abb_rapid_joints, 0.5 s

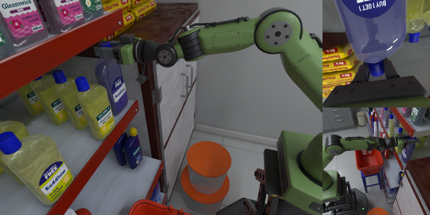R joints 98 40 13 73 2 -23 -8, 8 -709 597, 0 -100 -1, 100 0 0, 40. Torso joints 280. Camera 502 -309 816, -72 -32 -61, -35 93 -7
MoveAbsJ [98.2,40.4,12.6,73.2,1.5,-22.8,-7.7], vmax, fine, tool0;
g_MoveTo 39.6;
Set_torso [279.5];

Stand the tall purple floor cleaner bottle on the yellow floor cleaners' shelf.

MoveAbsJ [98.2,40.7,12.5,73.7,1.4,-24.0,-7.5], vmax, fine, tool0;
g_MoveTo 30.1;
